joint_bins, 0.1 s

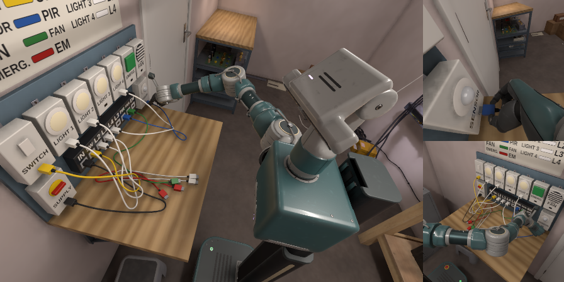R joints 95 61 -120 73 -132 55 -21, 657 -544 66, 70 -3 -71, -24 -95 -19, 8, tips 8 31 124, 16 62 125, 6 45 63, -10 43 56, -22 42 51. Torso joints 696. Base. Camera 253 312 738, 3 -71 -71, -97 -19 15

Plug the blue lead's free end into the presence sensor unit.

128 128 128 128 128 128 128 0 128 128 128 128 128 128 128 128 128 128 128 128 128 128 128 128 128 128 128
